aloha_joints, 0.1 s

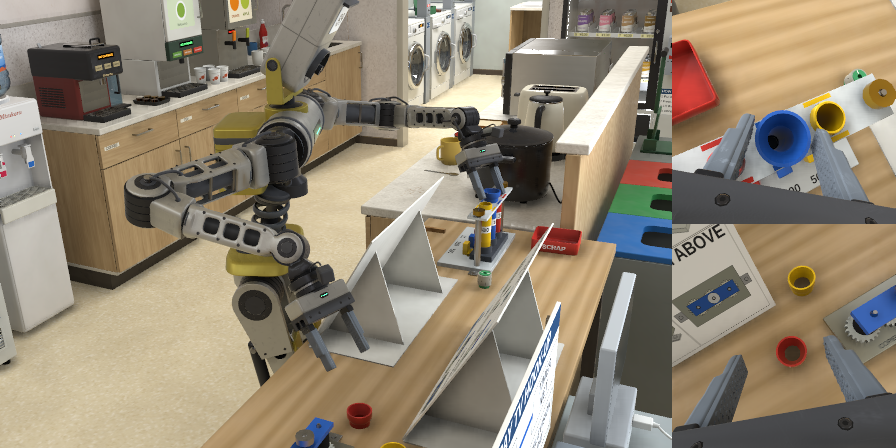R joints 92 136 -109 126 -130 45 46, 222 -592 127, 48 -42 -77, -65 -76 0, 71. L joints 71 45 -69 96 -96 64 -10, 538 126 170, 32 -48 -82, -83 -56 0, 53. Torso joints 467. Base. Camera 334 -1671 804, -10 92 -37, 99 10 -4
[1.243, 0.791, -1.212, 1.667, -1.684, 1.109, -0.177, 0.48, 1.611, 2.381, -1.899, 2.193, -2.263, 0.792, 0.800, 0.64, 0.467, 0.000, 0.000, 0.000]

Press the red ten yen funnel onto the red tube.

[1.244, 0.792, -1.211, 1.667, -1.682, 1.110, -0.179, 0.48, 1.612, 2.381, -1.901, 2.193, -2.264, 0.790, 0.800, 0.64, 0.467, 0.000, 0.000, 0.000]
